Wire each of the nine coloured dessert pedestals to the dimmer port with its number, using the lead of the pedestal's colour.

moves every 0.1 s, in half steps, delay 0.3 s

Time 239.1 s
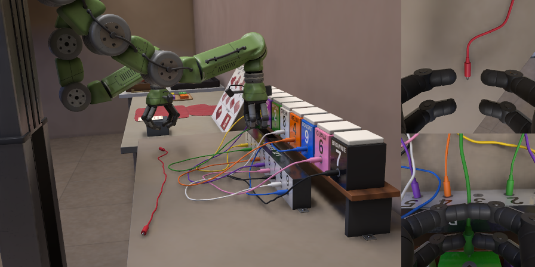C514 R541583582501600500489500599000t518496630i518505630m482511630r482489630e472528544 L461592635500600500416500446023t518520631i518480630m482480631r482520631e393553607

R514496499
R512496499
R510496500500500500500
R510496500
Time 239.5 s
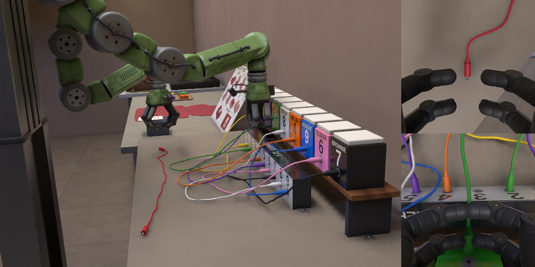C514 R544583582500600500488500599000t518496630i518505630m482511630r482489630e475525545 L461592635500600500416500446023t518520631i518480630m482480631r482520631e393553607

R510496500
R510496500
R512496499
R514496499r500530475
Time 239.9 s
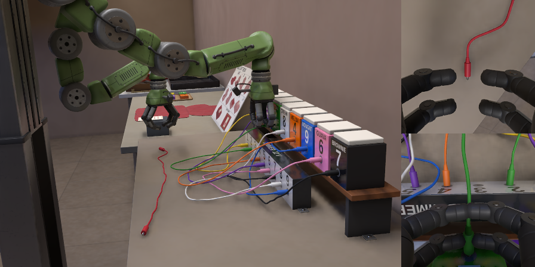C514 R546583582500600500488500599000t518496630i518505630m482511630r482489630e478523546 L461592635500600500416500446023t518520631i518480630m482480631r482520631e393553607

R516496501
R517496499
R520496500
R520496500
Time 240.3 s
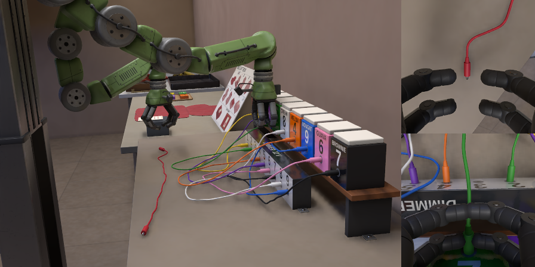C514 R547583582500600500488500599000t518496630i518505630m482511630r482489630e479520546 L461592635500600500416500446023t518520631i518480630m482480631r482520631e393553607

hold
R520496500
hold
R517496499
R507496500
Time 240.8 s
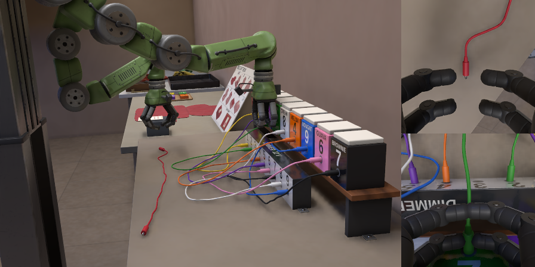C514 R547583582500600500488500599000t518496630i518505630m482511630r482489630e480519547 L460592635500600500416500446023t518520631i518480630m482480631r482520631e393553607

R496496498
R494498499
hold
R496496498
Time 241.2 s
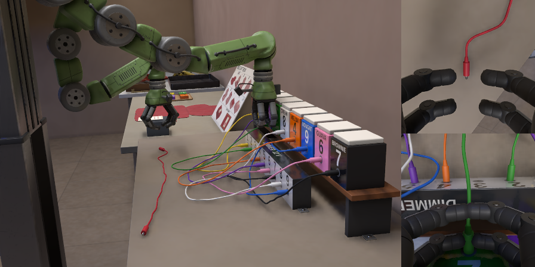C514 R547583582500600500488500599000t518496630i518505630m482511630r482489631e479521546 L461592635500600500416500446023t518520631i518480630m482480631r482520631e393553607

hold
hold
hold
hold
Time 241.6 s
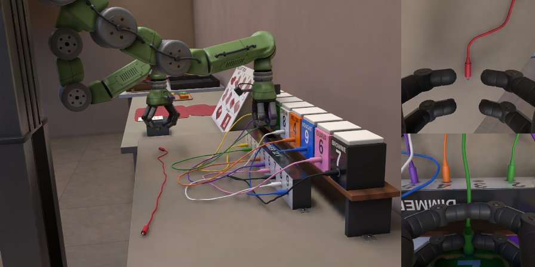C514 R547583582500600500488500599000t518496630i518505630m482511630r482489631e478522546 L461592635500600500416500446023t518520631i518480630m482480631r482520631e393553607

hold
hold
hold
hold
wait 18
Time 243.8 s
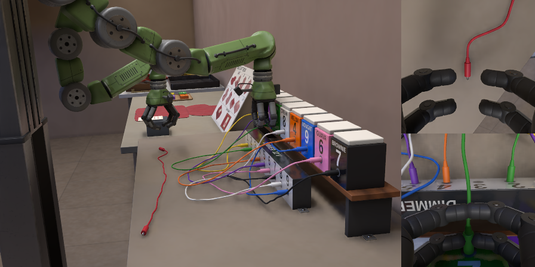C514 R547583582500600500488500599000t518496630i518505630m482511630r482489631e478522546 L461592635500600500416500446023t518520631i518480630m482480631r482520631e393553607

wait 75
R502498499t501516486i500474477m500473478r500527478
R504498499t501505494i500488490m500486489r500515489
Rt500490501i500507499m500502498r500498498
Rt500486501i500515501m500509500r500491500
Ri500517502m500510501r500490501
R499494498i500512502
